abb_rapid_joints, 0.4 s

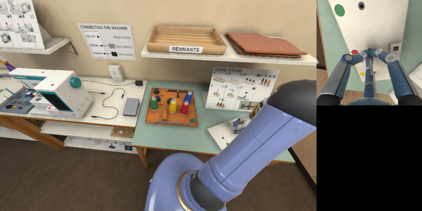R joints 38 25 -6 109 5 47 -34, 383 -288 853, 2 2 -100, 97 -23 1, 2, tips 0 -6 147, 8 5 148, -9 6 147. Torso joints 450. Base. Camera 17 159 1470, 64 7 -77, 11 -99 0
MoveAbsJ [37.7,24.8,-5.9,108.9,5.3,46.6,-33.5], vmax, fine, tool0;
g_MoveTo 1.8;
Set_thumb [0.0,-6.2,147.3];
Set_index [8.4,4.7,147.6];
Set_middle [-9.2,5.8,146.9];
Set_torso [449.7];
Set_base [0.0,0.0,0.0];

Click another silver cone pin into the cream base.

MoveAbsJ [37.6,24.5,-6.1,108.7,5.3,47.1,-33.0], vmax, fine, tool0;
g_MoveTo 10.4;
Set_thumb [0.0,-11.7,146.3];
Set_index [13.5,7.8,146.4];
Set_middle [-14.2,9.1,145.8];
Set_base [-0.1,0.0,0.0];
